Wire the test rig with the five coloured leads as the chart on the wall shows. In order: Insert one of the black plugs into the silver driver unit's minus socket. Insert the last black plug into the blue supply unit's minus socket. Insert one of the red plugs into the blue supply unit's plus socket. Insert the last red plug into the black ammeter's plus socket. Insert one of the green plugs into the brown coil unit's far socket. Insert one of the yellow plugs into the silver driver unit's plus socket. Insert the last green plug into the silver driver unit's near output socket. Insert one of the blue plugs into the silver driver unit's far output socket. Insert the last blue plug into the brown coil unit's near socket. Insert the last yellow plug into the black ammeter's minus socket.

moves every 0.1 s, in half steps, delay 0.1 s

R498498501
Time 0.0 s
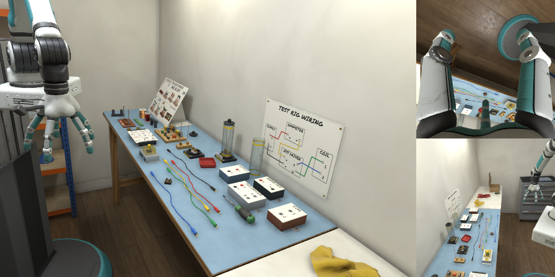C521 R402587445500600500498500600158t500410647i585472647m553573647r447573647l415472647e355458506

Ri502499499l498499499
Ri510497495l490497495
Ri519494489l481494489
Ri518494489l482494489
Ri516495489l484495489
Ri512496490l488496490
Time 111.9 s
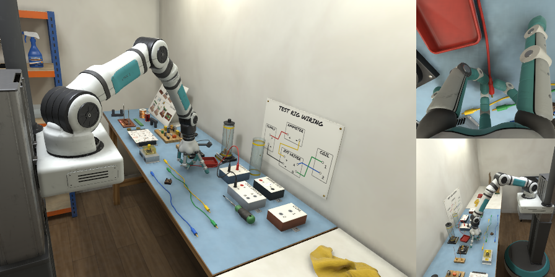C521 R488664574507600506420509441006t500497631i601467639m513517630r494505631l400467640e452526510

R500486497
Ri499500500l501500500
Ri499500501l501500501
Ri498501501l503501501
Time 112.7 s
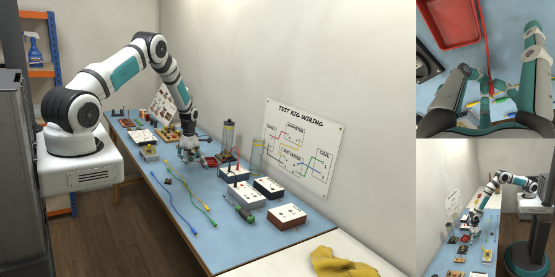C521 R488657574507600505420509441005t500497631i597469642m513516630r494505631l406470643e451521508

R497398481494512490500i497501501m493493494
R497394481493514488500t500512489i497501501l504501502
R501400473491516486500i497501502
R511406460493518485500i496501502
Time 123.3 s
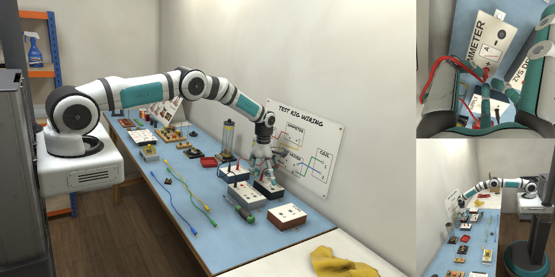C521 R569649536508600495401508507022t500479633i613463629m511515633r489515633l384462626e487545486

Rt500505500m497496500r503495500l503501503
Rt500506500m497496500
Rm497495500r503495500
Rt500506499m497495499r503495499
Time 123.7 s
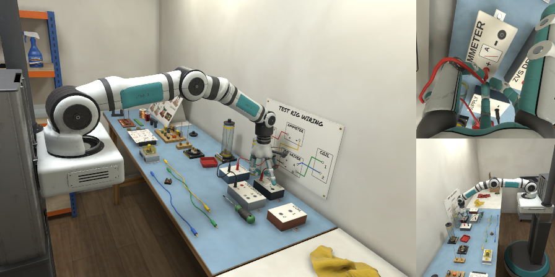C521 R569649536507600495401508507013t500485633i613463629m508512633r492511633l387463629e487545486

Rt500506499m497495499r504496499
Rt500506499m496496499r504496499
Rt500500499m499500500r504496501
Rt500504497m497497497r502498498
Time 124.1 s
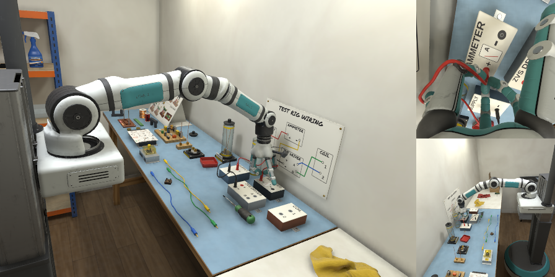C521 R569649536507600495401508507005t500489634i613463629m507509634r494508634l387463629e487545486

Rt500510493i497501502m494492493r506493493l504501504
Rt500515488i494502505m491489489r508490488l506502505
Rt500515487i494502505m490488488l506502505
Rt500516486i494502505m489487487r509488487l506502505
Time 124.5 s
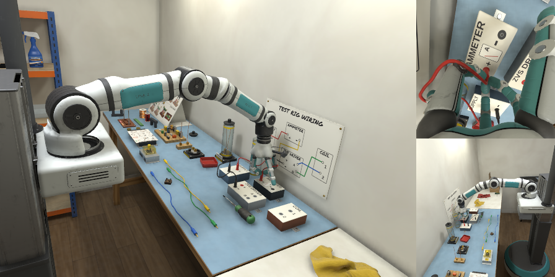C521 R569649536507600495401508507005t500489634i609464632m508509634r495507634l391464633e487545486

Ri494502505l506502505
Ri494502505l506502505
R499504498i494502504l506502504
R499506498i494502504l505502504
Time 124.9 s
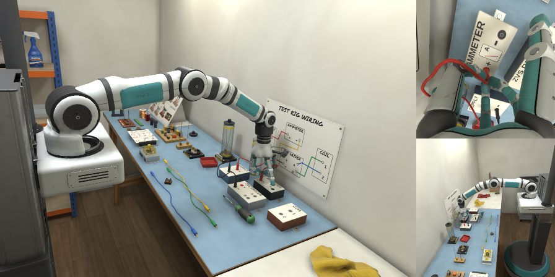C521 R569649536508600495401508507005t500489634i603467638m508509634r495507633l398467638e487545486

R497514497i494502504l504502503
R497522497i493502504l504502503
R495528497l501500500
R493532495
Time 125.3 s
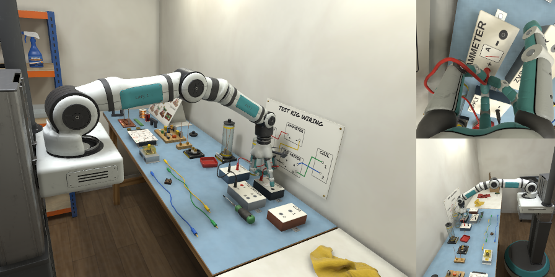C521 R569650536508600496401508507005t500489634i595469643m509508634r494506633l403469642e487547486

R496528493i497501501l500500499
R498530491i497501501l503501502
R499532493i497501501l505502503
R501534494
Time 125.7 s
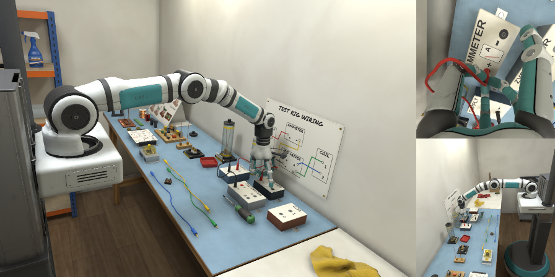C521 R569651536508600496401509507006t500489633i591470644m509509633r494507633l404469642e487548486

R499534496
R498534494
hold
hold
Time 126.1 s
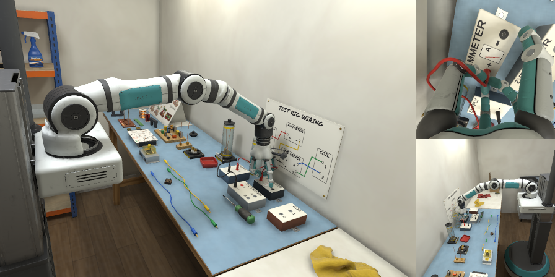C521 R569651536508600496401509507006t500489632i589471645m509509633r493507633l408470644e487549486

R498518494t500514489i502500499m489489490r509490490l499500499
R498502494t500506494i510497495m494495495r504496495l491497494
R498500494t500496499i515495491m500503499r498504499l484495489
R498498494t500499500i518494488m498501500r499503500l484495489
R498484494t500495501i514495489m501504501r497506501l488496491
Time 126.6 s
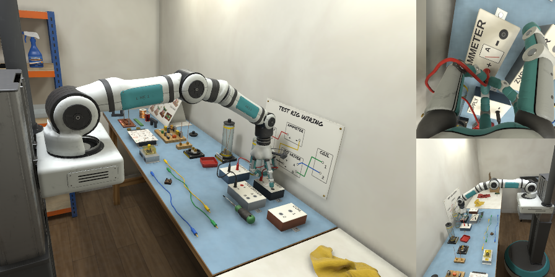C521 R569651536507600495401508507006t500489632i597468641m509509632r493507632l401468640e487548486

R497468497t500491501i510497492m503506501r496507501l491497493
R497456497t500487500m506508500r494508500l493498494
R496448495t500495500m500501500r500501500l495499495
R493430488t500496499m501501500r499501500l497499497
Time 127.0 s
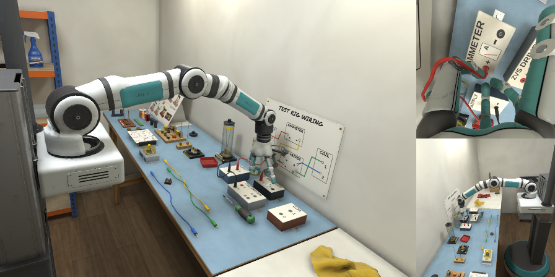C521 R568646536507600495400507507021t500480633i612464630m510514633r489514632l388463630e486543486

R489408478t500495497m502502500r498502500
R480398470t500493495m505506500r495506500
R463428465t500493499m506509500r494509500l501501501
R462436467t500493502m507510502r493510502l502501502
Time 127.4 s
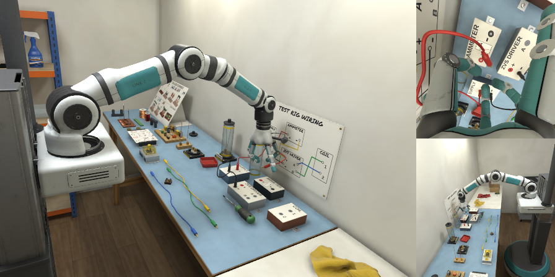C521 R565630532508600496401508507030t500473632i613463629m513517633r487517632l385462627e483526482

R461440465t500493507m507510506r493510506l502501502
R468452472t500491509m507510509r493510509
R481468480t500490511m507510511r495507510
R491486489t500491509m506509509r494509509
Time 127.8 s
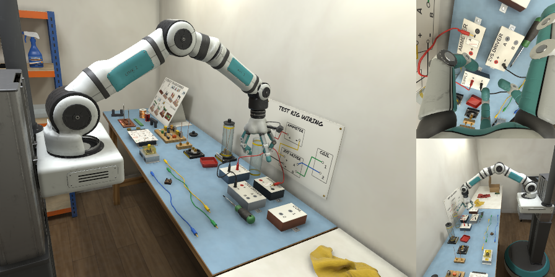C521 R557618525508600496401508507055t500464638i613463629m521529638r479529638l387463629e476510477

R498496494t500494505m504505505
Rr497504503
hold
Rt500499500
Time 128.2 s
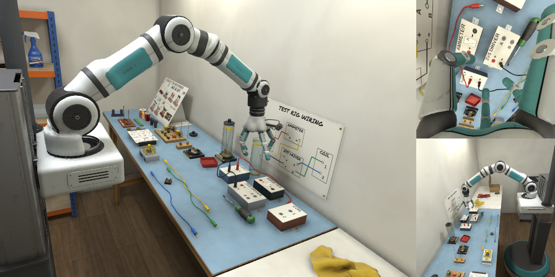C521 R556616524507600495401508507075t500455646i613463629m527537646r473537646l387463629e475508476

hold
R499498498
B501500500
B508498500
B519495500
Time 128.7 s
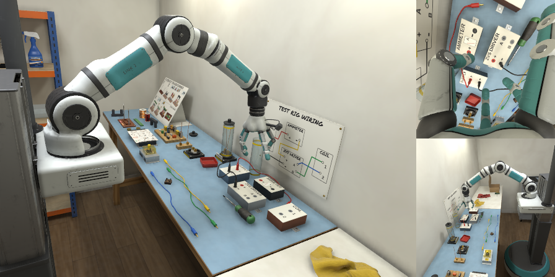C521 R556616524507600495401508507076t500454646i613463629m527537646r473537647l387463629e475508477

B525493500
B523493500
B514495500
hold
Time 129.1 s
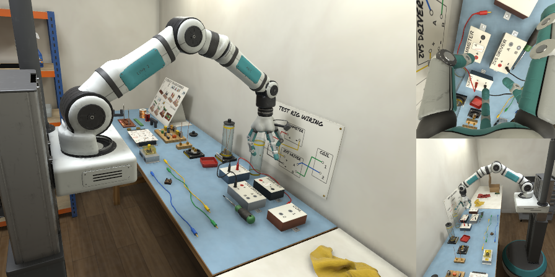C521 R566617527507600495400507507076t500454646i613463629m527537646r473537647l387463629e484509479

hold
hold
hold
hold
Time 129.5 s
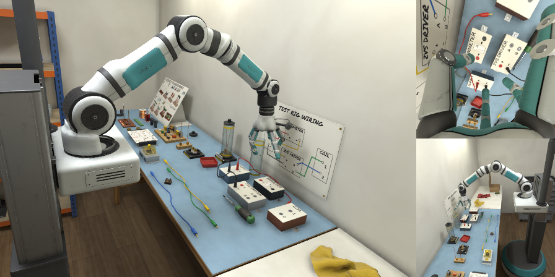C521 R566616526508600496401508507076t500454646i613463629m527537646r473537647l387463629e485508479

hold
hold
hold
hold
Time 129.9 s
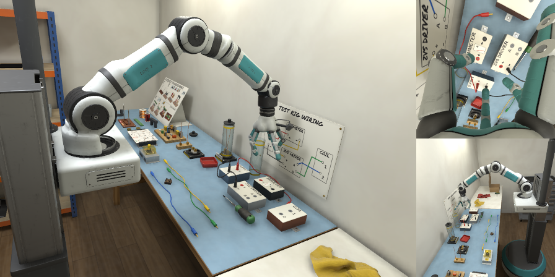C521 R566616526507600495401508507076t500454646i613463629m527537646r473537647l387463629e485508479

R499498493
R506498469500506500500t500503498m498497498r502497498
R511498444503518500500t500507494m496494494r504494494
R511500439504546499500t500510490m494492490r506491490
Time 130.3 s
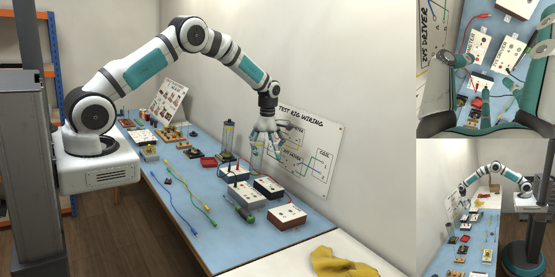C521 R567616524507600495401508508075t500455646i613463629m527537646r473537646l387463629e485507478

R513502447507574499500t500511488m494491488r507491488
R512502459507586499500t500509494m499500500r501499500
R512504464507590499500t500507498i497501503m497496500r503497500l503501503
R513506468506590501500t500498502i501500500m499499497r501499497l500500501
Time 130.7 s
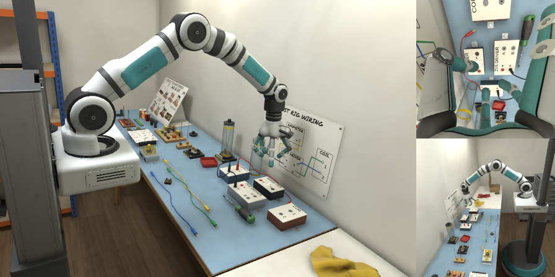C521 R570617513506600497417507555050t500468634i613463629m520527636r480527636l387463629e487506472

R514506470506588501500t500498499
R515508472504588499500m499499495r501499495l499500499
R516508476504590499500t500501497m499498498r501498498
R517510480506590501500t500503499
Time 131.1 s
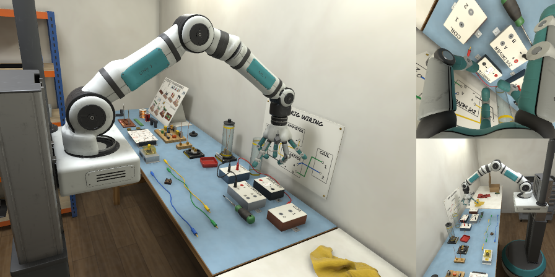C521 R573619506504600498471503596048t500468634i612464630m519526633r481526633l388464630e489507470

R519514482504588502500t500505499i499500500m496495498r503496498l500500499
R520514486504588502500t500499500i501499499m500499500r500499500l498499498
R519516489504588502500t500499500m500499500r501499500
R518516490503588500500t500504497i501500499m497496498r503496498l499500499
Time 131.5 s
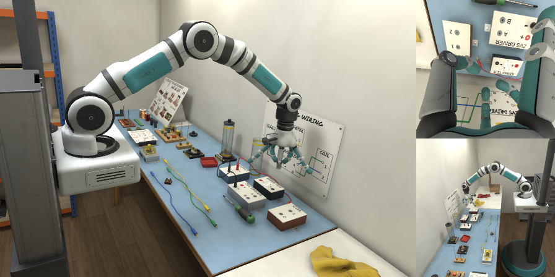C521 R577622503502600499538500592041t500471633i610464632m516522631r483523632l390464632e493511468

R516520492501590502500t500499500i502500498m501502501r499501501l498499498
R516522494503590503500t500500501i501500499m501502501
R516524494503588503500t500498501l497499497
R515526496501588502500
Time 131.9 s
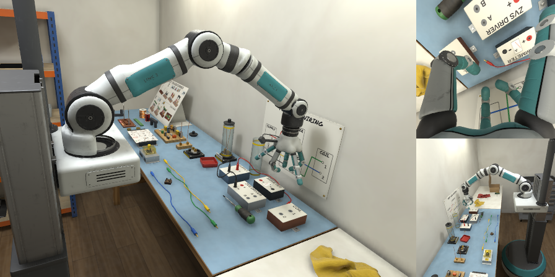C521 R582627502500600500588500547041t500470632i612464630m517523632r483523632l389464631e497517468

R513530497501590502500
R512536498500590503500
R511544501500584503500
R514566507501564502500
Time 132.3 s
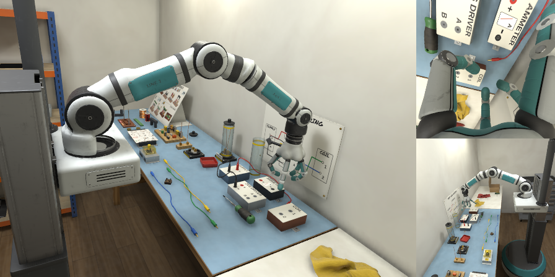C521 R585634501498600501598502480044t500470632i613464629m518524632r482524633l389464631e501525468

R512584511501542502500
R509578511500520500500
R506554508
R503526503
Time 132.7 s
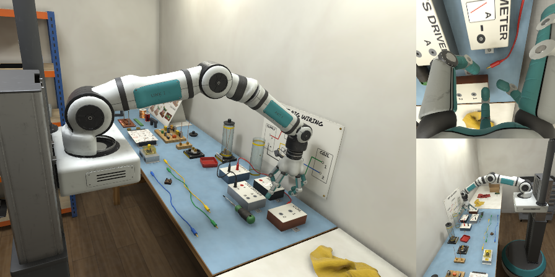C521 R588650504497600502585504448044t500470632i613464629m518524632r482524633l389464631e505540470

hold
hold
R509498495503502503500t500499500m499499500r501498500
R519500492502504506500t500503500m497496500r503496500
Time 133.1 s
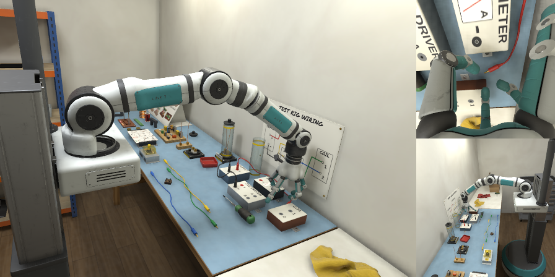C521 R588654504497600502585503448044t500470632i613464629m518524632r482524633l389464631e506543471

R522504489502504506500t500503500
R519504489503504503500
R510508494501502502500t500504500
R503514497t500503499i500501500m499498499r502498499l499500499
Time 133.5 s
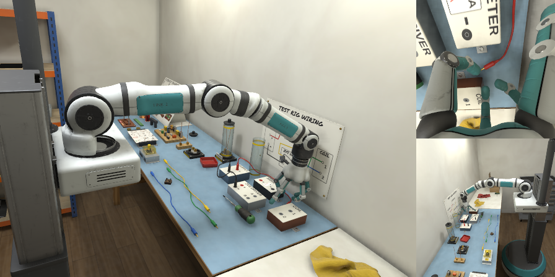C521 R593655503493600504584508446036t500473632i612463630m515521632r485521633l389464631e508553469

R499522498t500506497i497503503m497496497r504495497l501500501
R499528498t500508495i495504505m495493495r506493495l504501504
R499530498t500500501i503501498m500501501r499501500l497499497
R499528498t500497503
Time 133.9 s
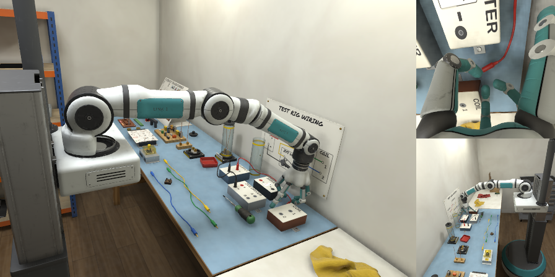C521 R593660503493600504583508446026t500479630i609464632m513517630r488516631l390463632e508559469

R497524497i504499496l494500495
R497520497r498502502
R499518498i504500497
R500514497l498502498
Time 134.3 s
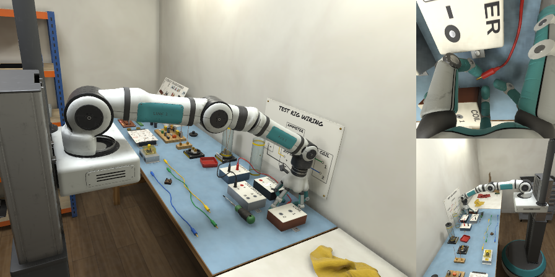C521 R593666503493600504583508445032t500476633i610463631m514520632r486519632l387462628e508565469

R500508497i504501497l498502498
Ri505502496
Ri506502495m501501501l498503499
Rr501501501l498503499
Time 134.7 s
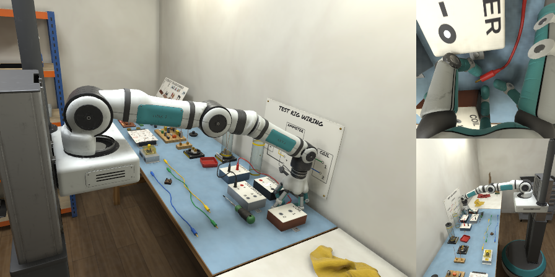C521 R593667503493600504583508445032t500476633i610462631m514519632r485519632l387462629e508568468

Rt500502500i505502497m500500501r501500501l499503500
Rt500505500i503502498m498497501r503497501l499502500
Rt500505500
Rt500505500i503502498m498497501r503497501
Rt500505500i503502498m497497501r503497501l499502500
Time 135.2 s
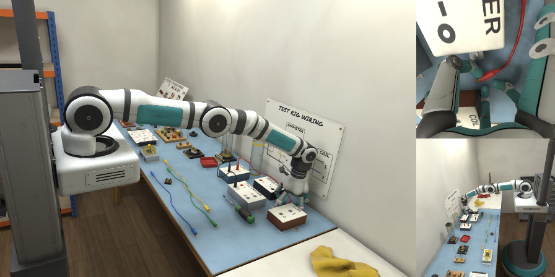C521 R594667503494600504584508446024t500480633i610461631m512517632r487516632l388462629e508568468

Rt500505500m497497501r503497501
Rt500505500m497497501r503497501
Rt500505500m497496501r503497501
Rt500505500m498496501r503497501
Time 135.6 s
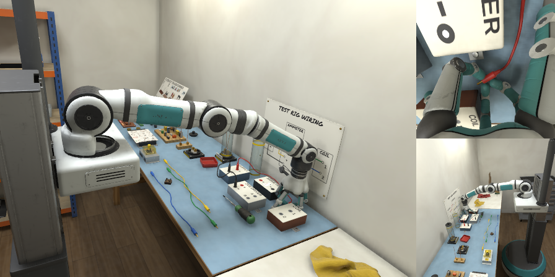C521 R594667503494600504584508446014t500486633i609461631m509513632r491512632l388461629e508568468

Rt500503500m498496500r503496500
Rt500502498i503502498m500499499r501499499
Rt500506494i499504502m498497496r503497496l502503503
Rt500509492i496505504m496494494r504495494l505504505
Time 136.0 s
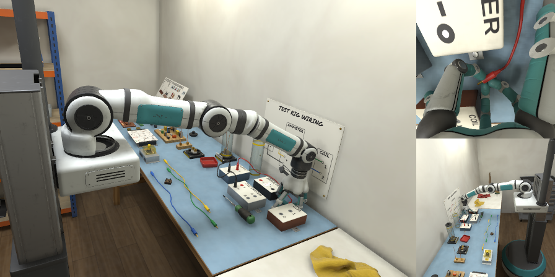C521 R594667503494600504584507446010t500488633i609461631m508511632r492510632l388461629e508568468

Ri495505505r504494495l506504506
Ri494504505r504494496l508504507
R495500497i494502504l506503505
Ri494502504
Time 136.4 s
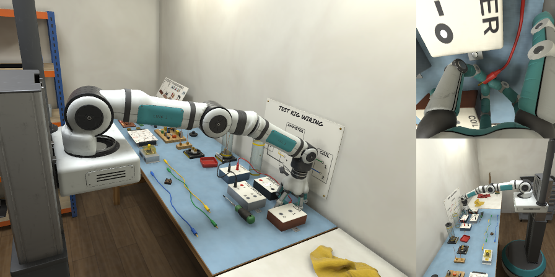C521 R594668503493600504583508445008t500489632i605466635m508510631r493510631l395465636e508569468

R495494497i494502504l504502503
R497488497i494502504l504502503
R497480497i494502504
R495472497i494502504
